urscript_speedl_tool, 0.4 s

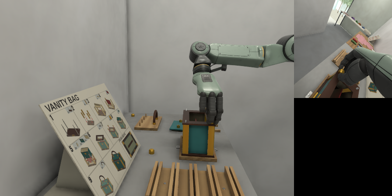R 226 218 774, 1 100 1, 1 1 -100, 11, tips 20 41 148, 31 73 149, 7 70 149, -13 49 72. Base. Camera 373, 0 18 98, 100 1 0

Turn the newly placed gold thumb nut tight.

speedl(in_tool([0.000, -0.003, 0.000, 0.00, 0.01, 1.36]), a=5)
rq_move(255)
set_thumb([0.000, 0.000, 0.000])
set_index([0.000, 0.000, 0.000])
set_middle([0.000, 0.000, 0.000])
set_ring([0.000, 0.002, -0.007])
set_base([0.000, 0.000, 0.000])
